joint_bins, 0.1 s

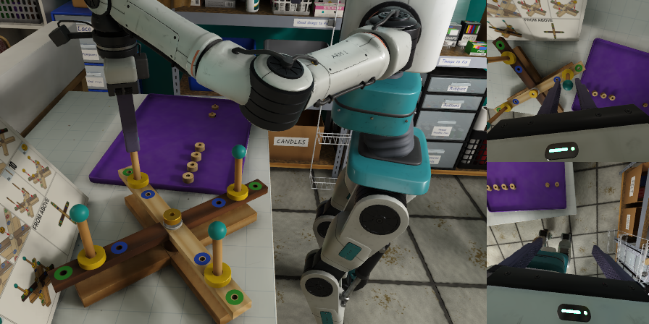R joints 140 38 -92 115 -42 98 -100, 277 -128 347, 0 0 -100, 0 -100 0, 128. L joints 87 65 -69 83 -94 108 51, 476 451 178, 0 0 -100, 56 -83 0, 37. Torso joints 385. Base. Camera 102 991 568, 22 -79 -57, -95 -29 3

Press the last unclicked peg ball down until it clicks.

128 128 128 128 128 128 128 255 129 127 129 127 128 130 128 74 128 128 128 128
